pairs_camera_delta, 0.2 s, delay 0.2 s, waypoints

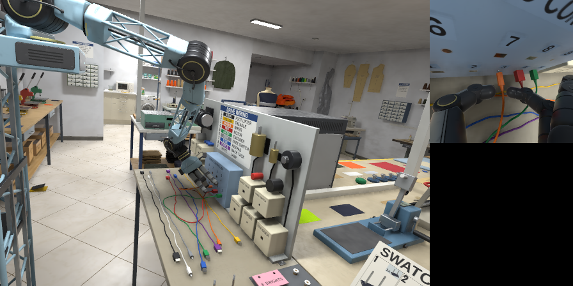R -44 223 1213, 57 82 3, 25 -13 -96, 19, tips 0 -23 158, 30 122 160, 0 20 160, -30 125 157. Base. Camera 565, 11 -96 -24

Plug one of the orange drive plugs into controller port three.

position x=+2 y=+0 z=-2 rotation rx=+0.2 ry=+0.1 rz=-0.8 grip=-8 thumb thumb_x=+0 thumb_y=+5 thumb_z=+0 index index_x=+0 index_y=+3 index_z=-3 middle middle_x=+0 middle_y=-5 middle_z=+0 ring ring_x=+0 ring_y=+1 ring_z=-1 | base forward=+0 left=+0 turn_left=+0.0
